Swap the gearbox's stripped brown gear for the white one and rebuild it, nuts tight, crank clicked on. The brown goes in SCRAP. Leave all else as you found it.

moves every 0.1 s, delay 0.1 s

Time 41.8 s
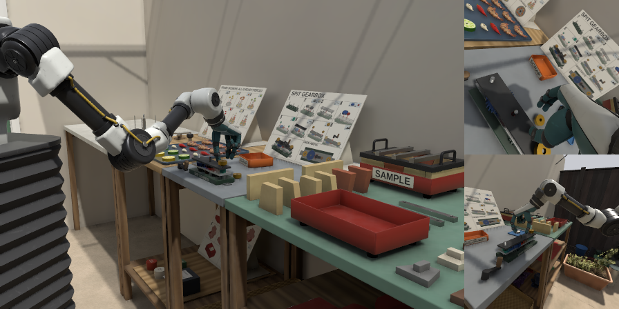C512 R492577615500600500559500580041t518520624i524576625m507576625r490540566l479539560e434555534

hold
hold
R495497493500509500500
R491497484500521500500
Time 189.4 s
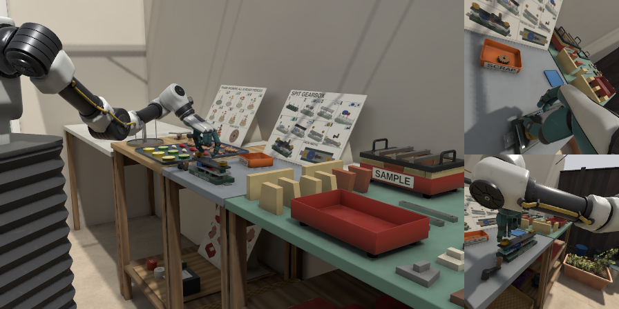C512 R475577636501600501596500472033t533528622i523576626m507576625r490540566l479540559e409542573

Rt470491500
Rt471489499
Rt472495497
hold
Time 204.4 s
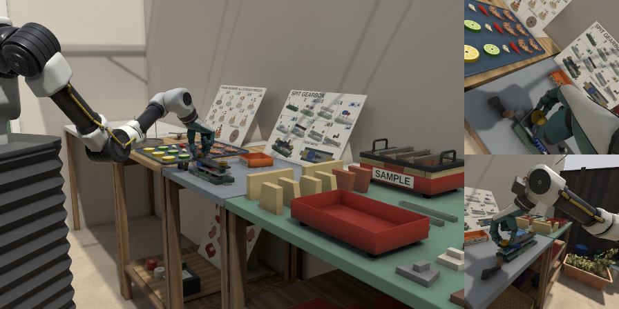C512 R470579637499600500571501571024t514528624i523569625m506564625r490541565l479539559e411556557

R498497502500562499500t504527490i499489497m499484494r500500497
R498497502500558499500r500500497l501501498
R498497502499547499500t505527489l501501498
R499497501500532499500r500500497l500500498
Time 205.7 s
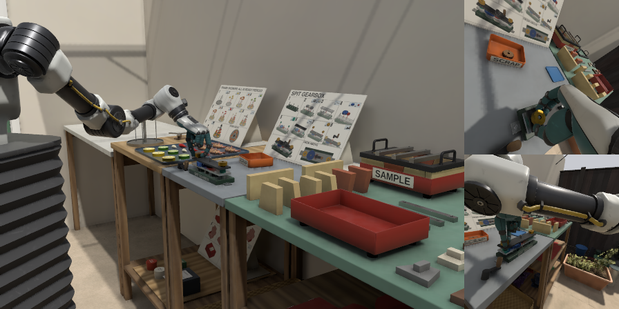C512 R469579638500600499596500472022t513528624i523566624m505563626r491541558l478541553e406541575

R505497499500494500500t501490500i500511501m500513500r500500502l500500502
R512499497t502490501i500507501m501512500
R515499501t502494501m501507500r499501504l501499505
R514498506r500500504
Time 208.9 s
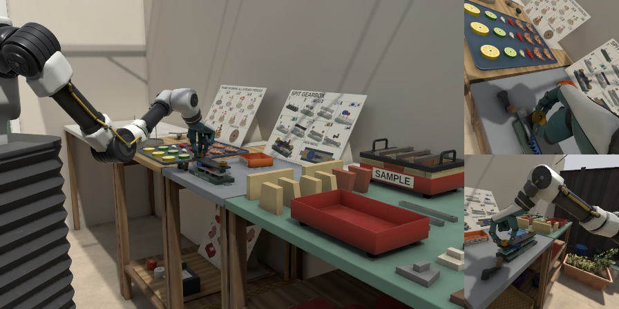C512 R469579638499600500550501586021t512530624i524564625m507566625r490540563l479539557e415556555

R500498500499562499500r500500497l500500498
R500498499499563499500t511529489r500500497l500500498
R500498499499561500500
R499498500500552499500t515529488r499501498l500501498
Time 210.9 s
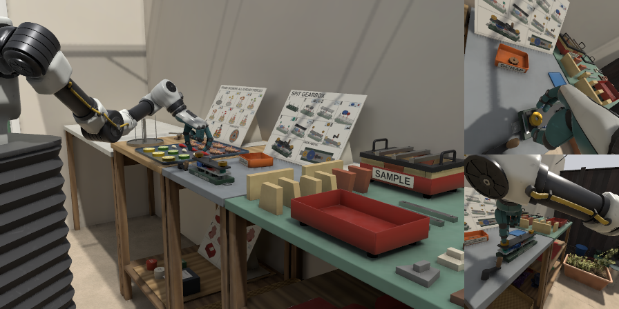C512 R468573639501600506599500484038t513520624i524573625m506573625r490540562l479540556e404545572

R467510519514464501500t501501500r500500502
R470519520514463502500r500500502l500500501
R478524517513468503500r500500502l500500501
R486524513510476503500
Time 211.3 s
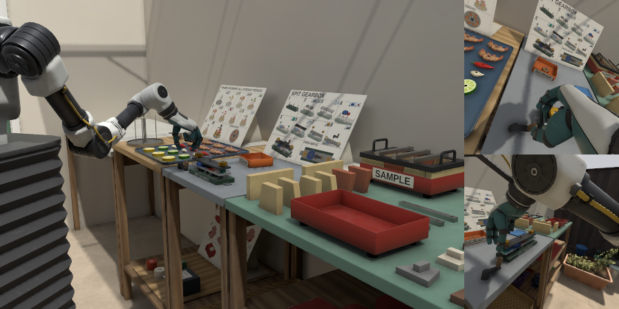C512 R456575646493598521596501528035t514522624i524572625m506572625r490540565l478540558e397555564

R492519508507485503500l501499501
R496510503503493502500
hold
hold
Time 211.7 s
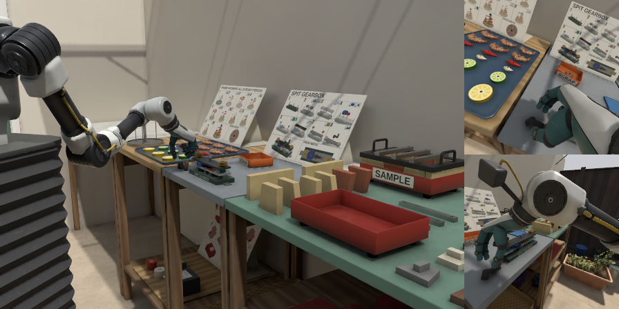C512 R452583650484595527587500550035t515522624i524572625m506572625r490540566l479539559e398559558

hold
R498503501500492500500
R498509503500485500500
R496517505500487499500
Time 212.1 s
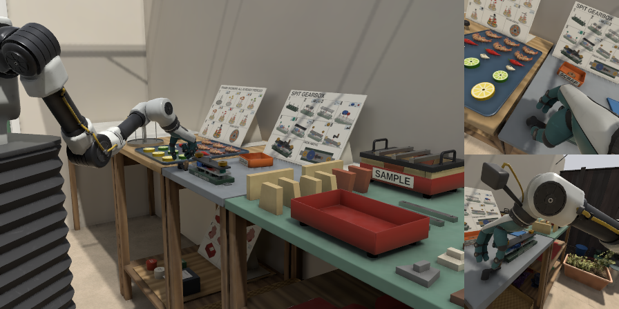C512 R452584651482595526583500555035t515522624i524572625m506572625r490540566l479539559e399559558

R495521506t500506500i500495500m501494500
R494516504t500512500i500489500m501488500
R496507502i500488500m500488500
R498500500501500500500t500506500i500494500m500495500
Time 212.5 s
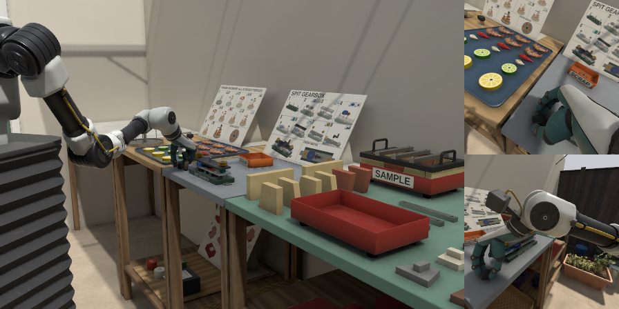C512 R451591653481595524578500562020t515530624i524564625m507563625r490540566l479539559e400559557

Rt501505498i499499499m500498498r500500499
Rt501511496i499497498m500496497r500500497l500500498
Rl501500497
R499498500t501508497i499496499m499495498r500500497
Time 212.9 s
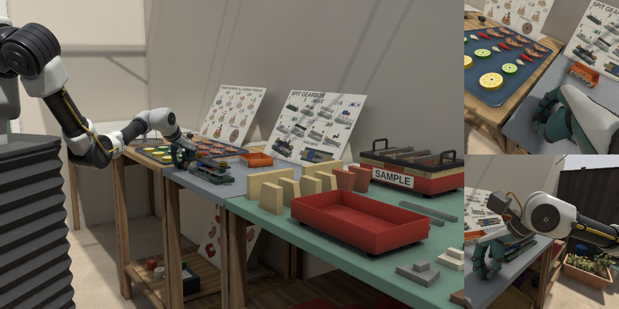C512 R451591653480595525578500562013t515534623i524561625m507562625r490540564l479539558e400559557

Rt500508498m499494498r500500497l501501497
Rr500500497
R499492499r500500497l500500498
R499482499499500500500t500509498i499496499r500500497l500500498
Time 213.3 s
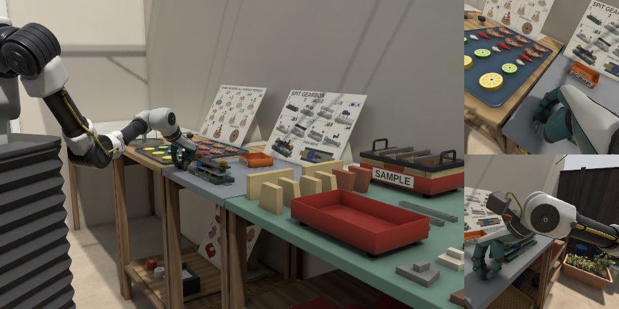C512 R451591653480595525578500562013t515533624i523561625m506561625r491540561l480540555e400559557

R503468495497501498500
R510456487495503496500i500495499r499501498l500501498
R519453476493505494500
R529459466491506494500t500510496r499501498
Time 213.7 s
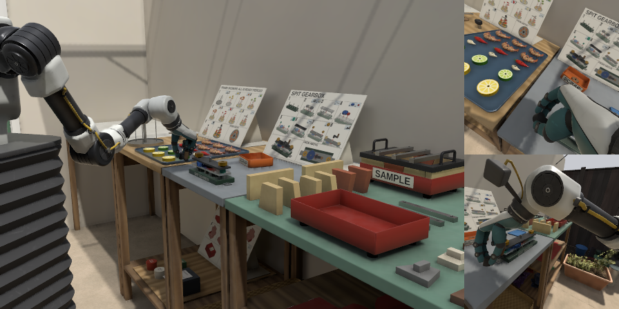C512 R453579650484596522580500560013t515533624i524561625m506561625r490540558l479540553e401558559

R535470459490506494500t500512496i499495498m500494498r500501499l500501499
R539479454489506493500t500514495i499494498m500493497
R539488453489506493500m500492497r500502499l500501499
R538496455490506494500t500511497i499495499m500493498
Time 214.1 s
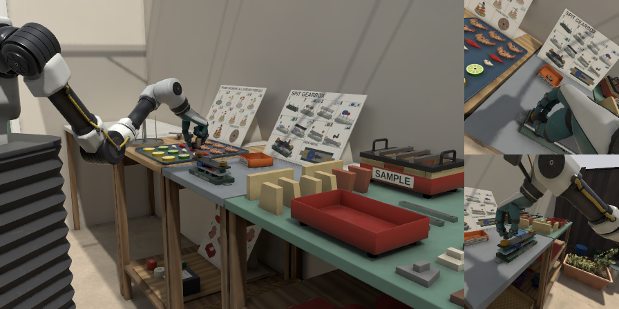C512 R467569634494599510584500554012t514534623i524560625m506561625r490541557l478541552e409557557

R532502462492505496500t500509498i499496499m500494498
R523508472494503497500i499497499r500501499
R513509483496502498500
hold
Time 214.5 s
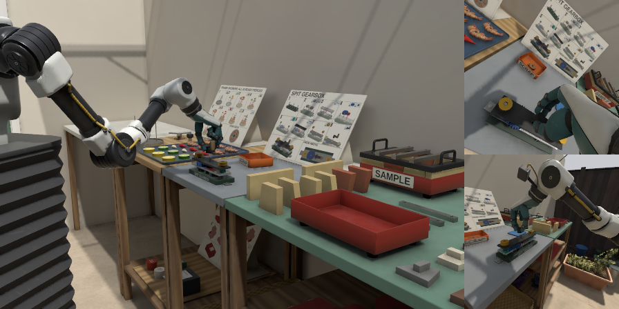C512 R478570622499600502587500549012t514533624i524560625m506561625r490543556l478542551e417558550

R500500498
hold
hold
R498501500
R498505500
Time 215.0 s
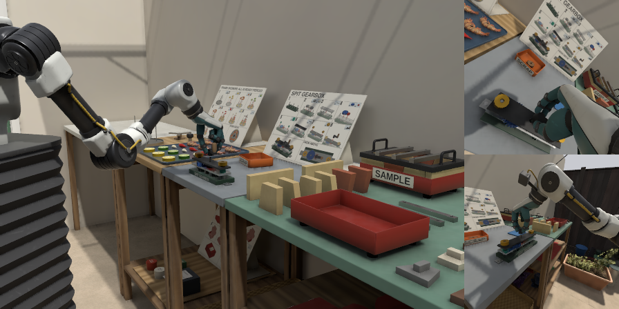C512 R480572620500600500588500548013t514533624i524560625m506561625r490543556l478542551e418558548

R498508500
R499508500
hold
hold
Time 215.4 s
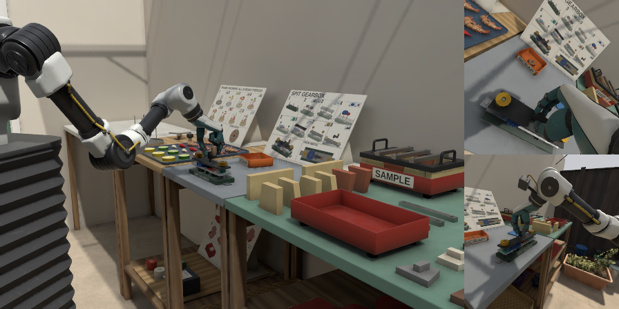C512 R480575620500600500588500548013t514533624i524560625m506561625r490543556l478542551e417559547

hold
R499501499
R499504500
R499506499
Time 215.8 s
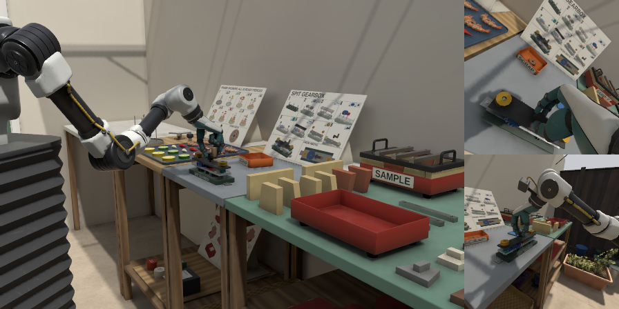C512 R480576620500600500588500548013t514533624i524560625m506561625r490543556l478542551e417559547

R499506500
hold
R498503499t500510497i499496499
Rt500512496m500494498
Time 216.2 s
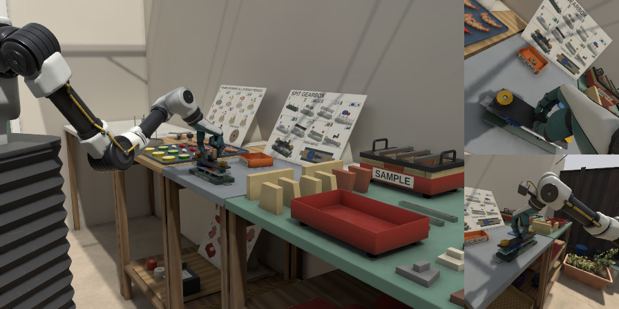C512 R480578620500600500588500548012t514533624i524560625m506561625r490543556l478542551e417560547

Rt500514495i499495498m500493497
Ri499494498m500492497
R499501499t500507498i499497499m500496498
R499499499t500500501i500501500m499500500
R499498499t500498500i500503500m500502500
R499497499t500496500i500504500m500504500
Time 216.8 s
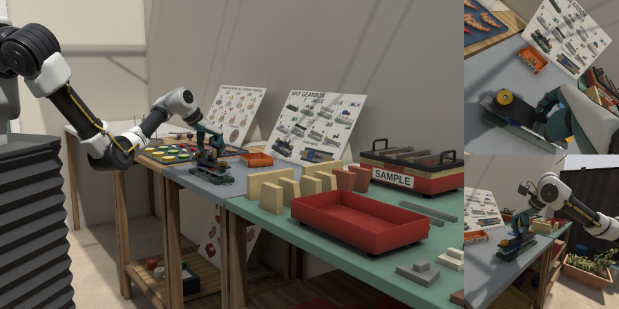C512 R480578620500600500588500548014t514532624i524561625m506561625r490543556l478542551e417560547

R498496499t501495499i500506500m500506500r500499502l500499501
R498495500t501495500m500505500r500497503l501497503
R498492500r500498506l500499504
R499488500i500501501r500499504l500499503
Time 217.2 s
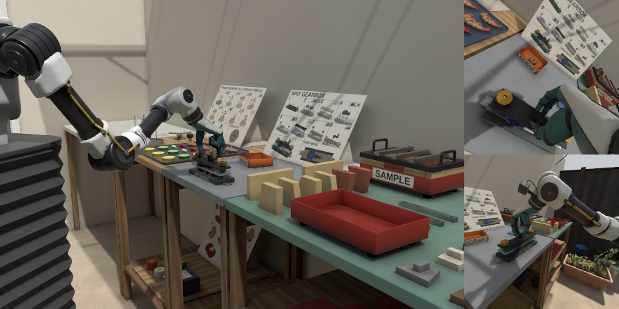C512 R480577620500600500588500548025t515527624i524567625m506567625r490541558l478540553e417560547

R501485500l500501504
R503484501r500500502l501499504
R507488503l501499504
R511493505r500500502
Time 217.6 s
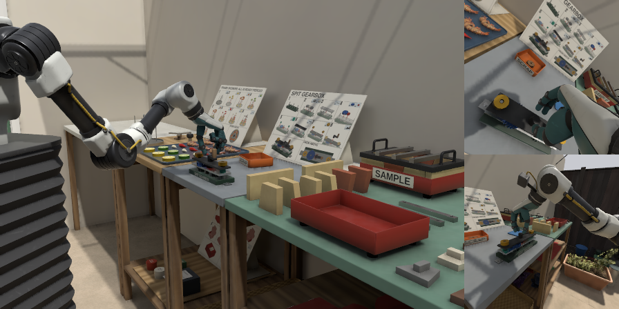C512 R481572620500600500588500548027t515526624i524567626m506568625r490540562l479539558e418558548

R511499506r500500502
R507504504r500500502
R503507502r500500502
R500509500
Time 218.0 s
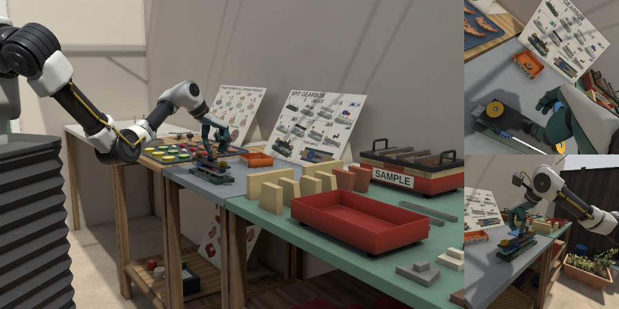C512 R485573622500600500588500548027t515526624i524567626m506568625r490540565l479539559e421556550

R499511499
R498515499
R499516499t500501501
R499516499
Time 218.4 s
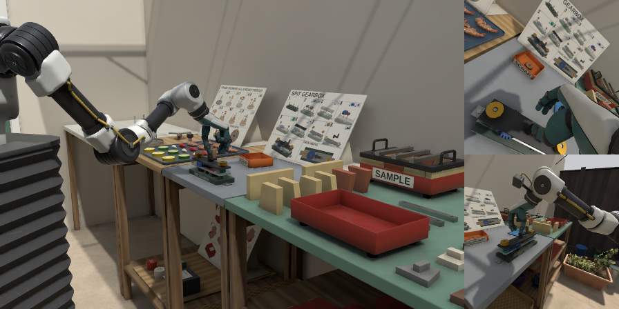C512 R485574622500600501588500548027t515526624i524567626m506568625r490540566l479539560e421556550

Rt500501501
hold
hold
R499510500
R499505500
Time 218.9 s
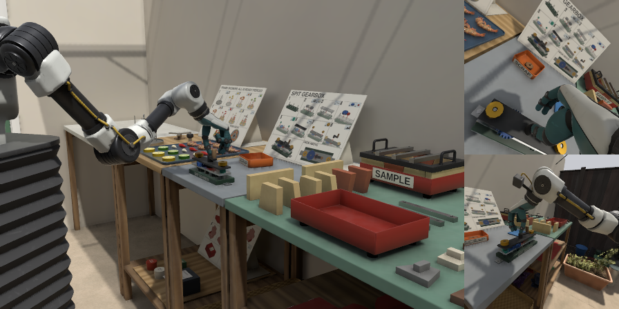C512 R485574622499600501588500548027t515526624i524567626m506568625r490540566l479539560e421556550

R498499499t499501501
R496494498
R491493496t499502500
R487492494
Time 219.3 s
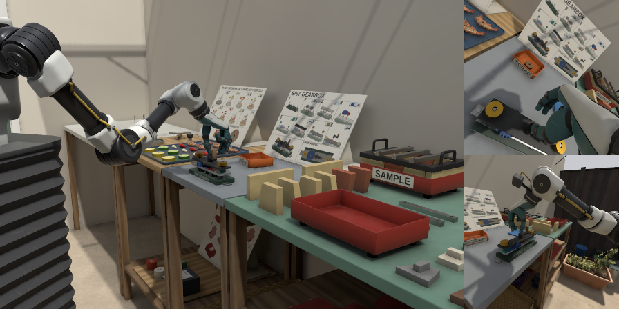C512 R485573622499600500588501548026t515526625i524567626m506568625r490540566l479539560e421556550

R485498493t500500499
R488504494
R493510497t500499500
R497511499t500503500i500496500m500496500
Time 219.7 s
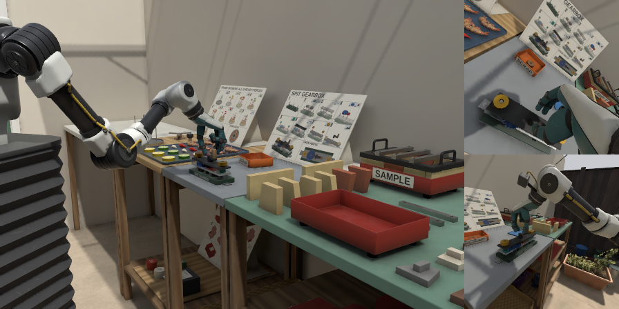C512 R481573620500600500588500548026t515527624i524567626m506568625r490540566l479539560e418558548

R499510499
R499506500t500505500i500494500m500491501
R499502500t500504500i500494500m500496500
R498501500t500502500i500494500m500495500
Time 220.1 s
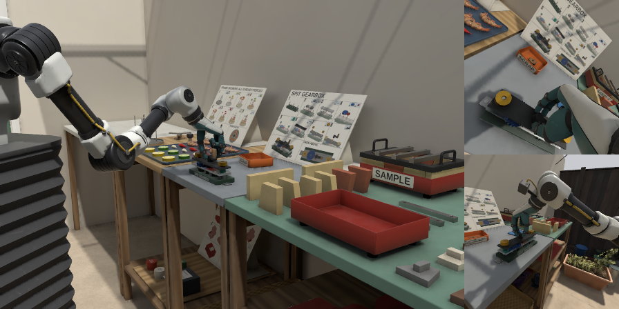C512 R480577620500600500588500548018t515530624i524563626m506563625r490540566l479539560e417560547

Rt500504499i499497499m500498499
Rt501512496i499495497m500494497r500500498l500501498
Rt502520493i498491496m500491496r500500497l501500497
Rt503524491i498489496m500489495l501500497
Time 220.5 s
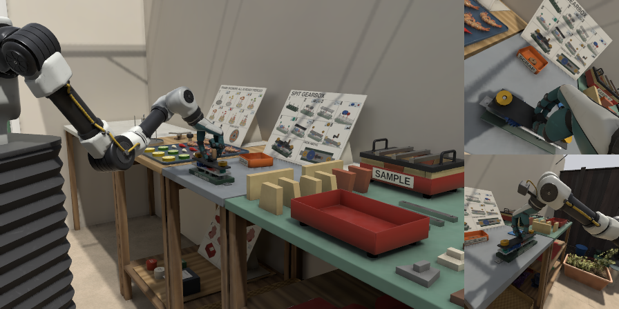C512 R480578620500600500588500548013t515532624i524559625m506560625r490540565l479539558e417560547

R499497499r500500497l501500497
R499496499t504523491i498488496m499488495r500500497
R499495499l500500498
R499494500r500500497l500500498
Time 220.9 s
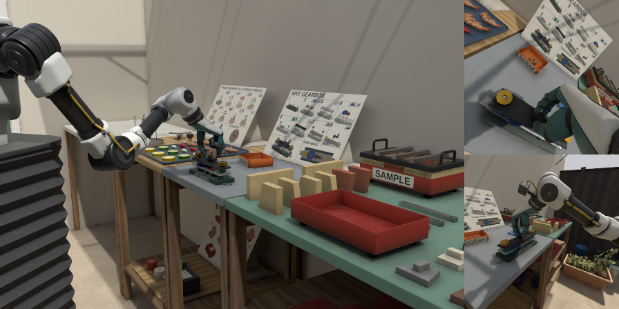C512 R480578620500600500588500548011t514533624i524559625m506559625r491540561l479539555e417560547

hold
Rt504523491r499501497l500501498
R499494499
hold
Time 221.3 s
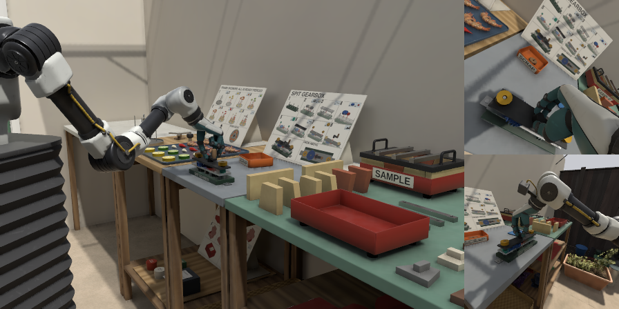C512 R480577620500600500588500548011t515533624i525558625m506559625r490540558l479540553e417560547

Rr500501499l500501499
R499495500t502512496i498494498m500494497
R499497500t499500500i500499500m500501500r500500501l500500501
Rt500498500i500502500m500502500r500499501l500499501
Rt500497500i500504500m500504500
R498486499t500491500i500511500m500511500r500500502l500500501
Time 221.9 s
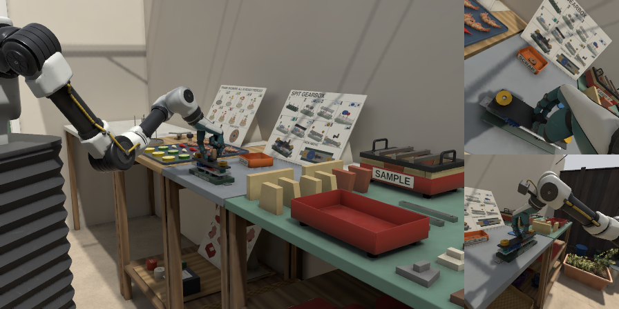C512 R480577620500600500588500548014t515531624i525559626m506560626r490541557l478541552e417560547

R498467499t500490500i500511500r500499503l500500502
R497449499t500494500i499508500r500500505l501498503
R494443497i499503500m501502500r500500504l501498503
R489450494r500501503l501499503
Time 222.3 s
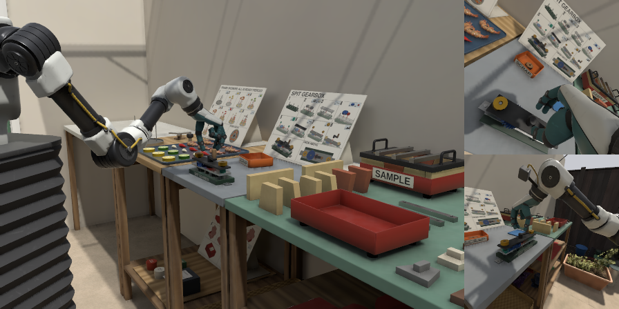C512 R480567620500600500588500548035t515522624i524571625m506571626r490540561l478540555e419557550

R484463490r500500502
R484479490r500500502l500500502
R490491494r500500502
R496497498
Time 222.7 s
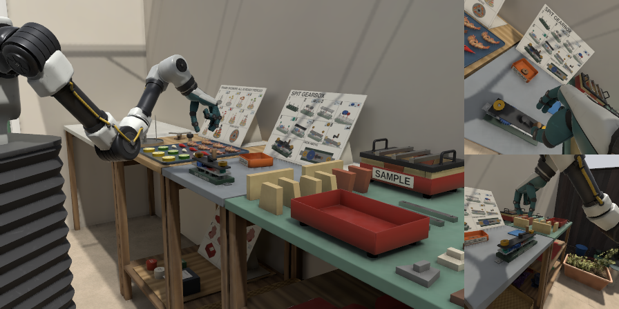C512 R476553618500600500588500548035t515522624i524572626m507572626r490540564l479539557e420554554

Rl500501501
hold
hold
hold
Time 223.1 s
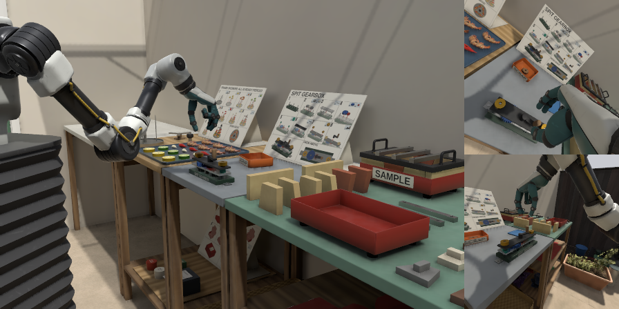C512 R475552617500600500588500548035t515522624i524572626m507572626r490540566l478539559e419554554

hold
hold
hold
hold
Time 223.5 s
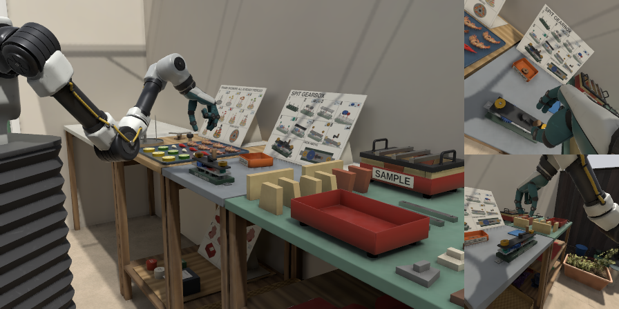C512 R475552617500600500588500548035t515522624i524572626m507572626r490540566l478539559e419554554

hold
hold
